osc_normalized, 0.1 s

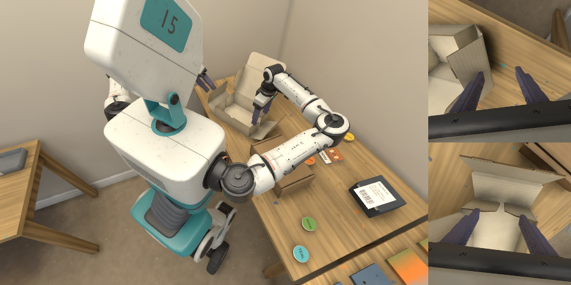R 504 -111 90, 5 11 -99, -99 14 -3, 85. L 551 212 94, 28 -45 -85, 13 89 -43, 66. Base. Camera -163 -337 794, 47 37 -80, 56 -83 -6

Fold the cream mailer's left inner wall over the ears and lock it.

[0.000, 0.000, 0.000, 0.000, 0.000, 0.000, -0.32, -0.016, -0.096, -0.024, -0.066, -0.001, 0.001, -0.04, 0.000, 0.000, 0.000]
